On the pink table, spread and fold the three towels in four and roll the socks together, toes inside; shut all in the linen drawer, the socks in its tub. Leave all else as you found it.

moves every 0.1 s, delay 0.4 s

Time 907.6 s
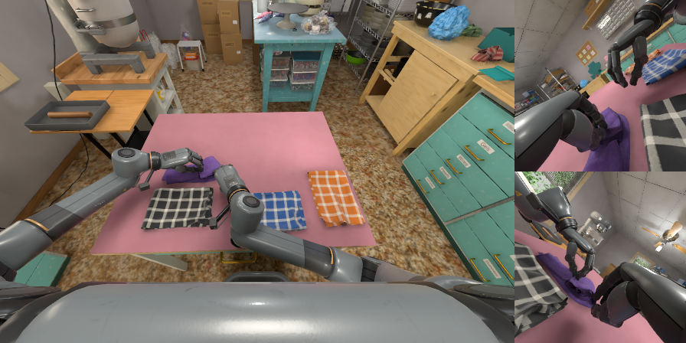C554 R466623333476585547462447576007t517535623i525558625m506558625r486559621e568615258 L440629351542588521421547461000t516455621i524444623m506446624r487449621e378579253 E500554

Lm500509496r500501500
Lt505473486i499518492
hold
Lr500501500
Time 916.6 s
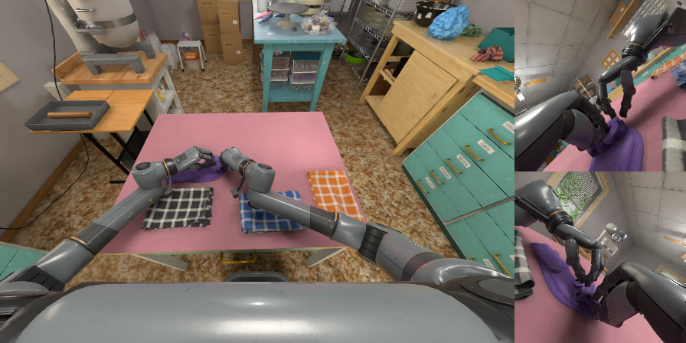C554 R466631357465585540444447563007t517535623i525559625m506558625r486559621e573607275 L451630359553575539440566456000t516455621i524445624m506446624r487451621e388595250 E500554

hold
L499498499499500502500t505476487i499517492m500509496r500499500
L499496498497500504500t503488495i499510496m500504498r500496500
R500500500 L498494499496500505500t501508501i500496500m500494500r499486501
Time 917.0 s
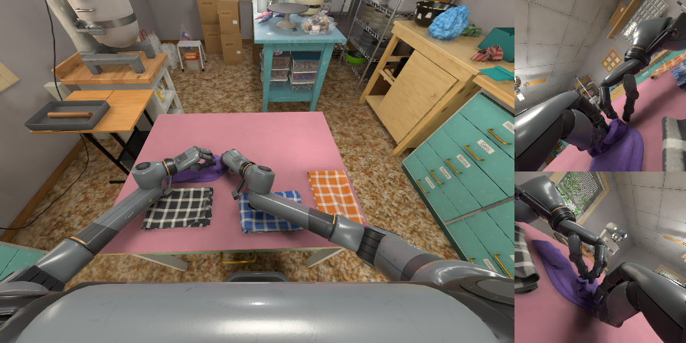C554 R466633357465585540444447564007t517535623i525559625m506558625r486559621e572608274 L451630359553575539440566456000t516455621i524445624m506446624r487451621e388595250 E500554

L498493500495500507500t501509502i500498500m500497500r499492500
L500491501494499509500t501515502i501492500m500492500r499492499
L500491502493499509500t501508501i500496500m500497500r500498499
L500492503492499509500t500509500i501493500m500493500r499493500
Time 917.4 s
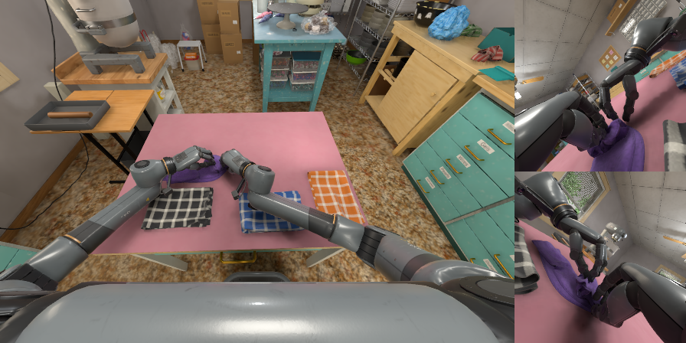C554 R466633357465585540444447564007t517535623i525559625m506558625r486559621e572608274 L450629358550579536436561453000t516456622i524444624m506444624r487446621e385590251 E500554

L500493503492498510500t500502500i500498500m500498500r500497500
L501494503493498510500t500506500i501494500m500494500r499493500
L502495504493499509500t500502500i500497500m500497500r500497500
L503496505492499509500t500504500i500496500m500496500r500496500
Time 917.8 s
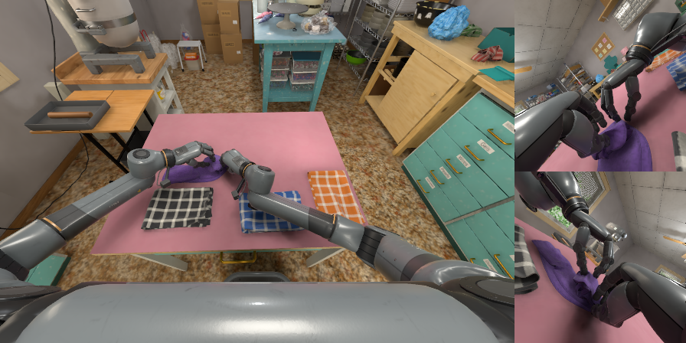C554 R466633357465585540444447564007t517535623i525558625m506558625r486559621e572608274 L450626359538588528430547447015t517469623i525438624m506438624r486438621e378577258 E500554

L504497506492498510500
L507497506492498510500i500498500m500498500r500498500
L508497506492498509500t500502500i500498500
L508498507492499509500m500499500r500499500
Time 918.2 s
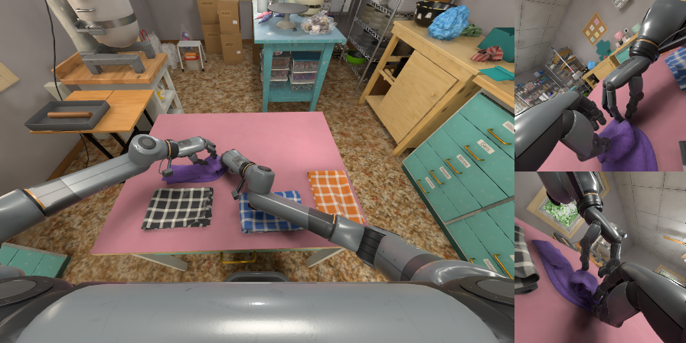C554 R466633357465585540444447564007t517535623i525558625m506558625r486559621e572608274 L451624361524595518425530440024t517473623i525433624m506433624r486432621e376563268 E500554

L509499507492499510500r500499500
L509499507493498510500
L508499507493498509500
L507501507492498509500
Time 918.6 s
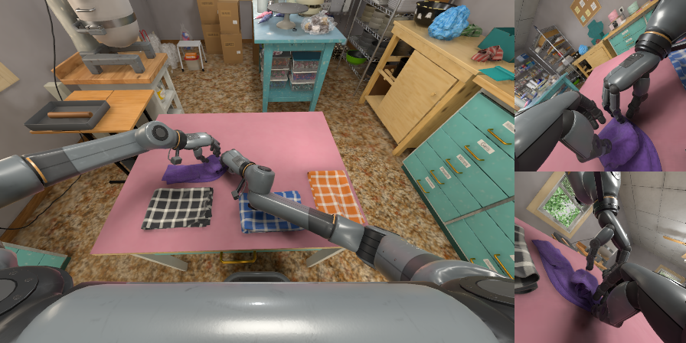C554 R466633357465585540444447564007t517535623i525558625m506558625r486559621e572608274 L453624363509599507424511436029t517476623i526430624m506431624r485430621e380554279 E500554

L507503506492499509500
L507503506493499508500
L506504505494498507500
L505503503495499506500
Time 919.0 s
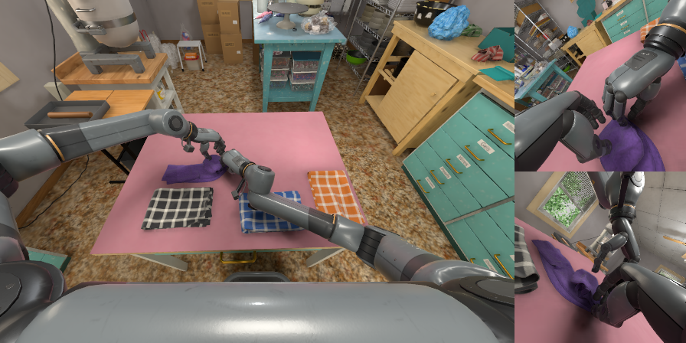C554 R466633357465585540444447564007t517535623i525558625m506558625r486559621e572608274 L456624366495600495426493433029t517476623i526430624m506430624r485430621e386550289 E500554

L503502502497500504500
hold
L501501500
L500500500
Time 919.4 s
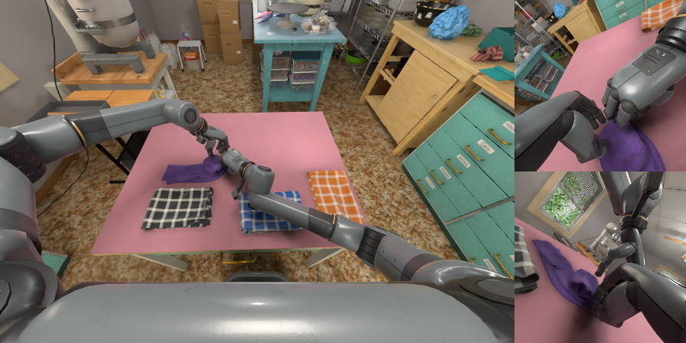C554 R466633357465585540444447564007t517535623i525559625m506558625r486559621e572608274 L459626367484598485429478433029t517476623i526430624m506430624r485430621e393549296 E500554

hold
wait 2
R501498500 L499499499t500501500m500499500
R501496499 L497498497501500498500i500499500r500499500
R501494498 L495497495503500497500
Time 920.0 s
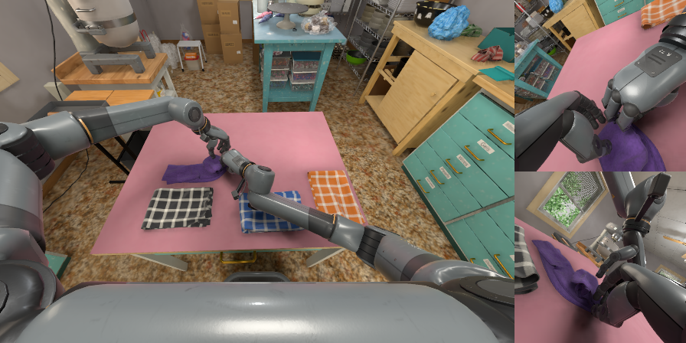C554 R466633357465585540444447564007t517535623i525558625m506558625r486559621e572608274 L459626368483597484429477434029t517476623i526430624m506430624r485430621e394549297 E500554

R502492497e507494506 L493496494503501497500t500502500i500499500m500499500r500499500
R503491496e509494505 L492495493504501496500m500499500r500499500
R504491495e508496502 L492496493504501495500i500499500m500498500r500499500
R505492493e508498498 L493498492504501495500m500499500r500499500
R506493492e507500495 L494500492504501495500t500501500i500499500m500499500r500499500
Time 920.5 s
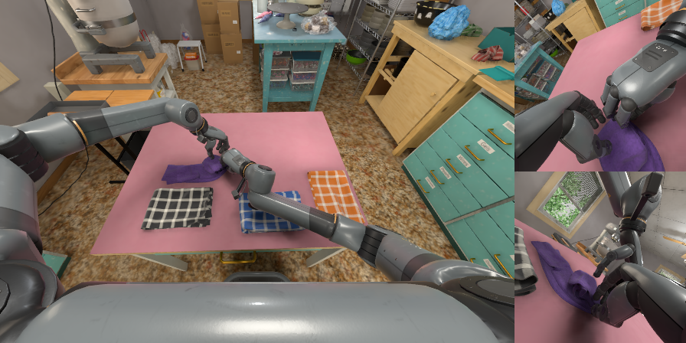C554 R467631356465585540444447564007t517535623i525559625m506558625r486559621e574606275 L457625366486598487428481433031t517477623i526429624m506429624r485429621e391548294 E500554

R507495491500502500500e506502493 L495502492503501496500
R506496490e505503492 L496503493503500497500
R506497490500502500500e504503491 L497504494503500497500
R507498490500503499500 L498504495502501497500t500501500i500499500
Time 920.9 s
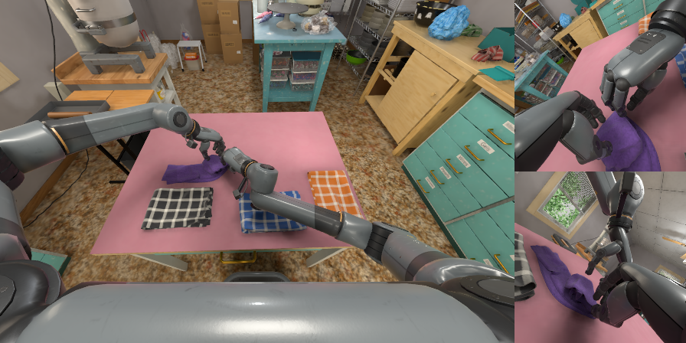C554 R469627353465585540444447563007t517535623i525559625m506558625r486559621e578606274 L454624363492600494426490434034t517478623i526428624m506428624r485428621e385548287 E500554

R506499490 L498506496501501498500
R506499490500501500500 L499508497501500499500
R505500492 L500511498
R504500494 L500511499
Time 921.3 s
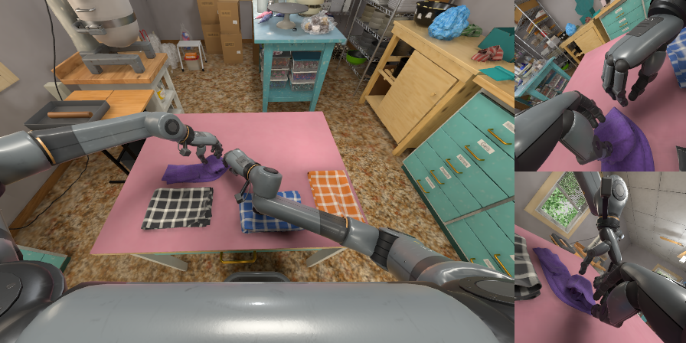C554 R472625349466585541446447565007t517535623i525559625m506558625r486559621e580607270 L453625361497600498425497434035t517479623i526428624m506427624r485427621e382549283 E500554

R503500496 L500511499
R502500498 L500510499
R501500498 L500507500
L500504500
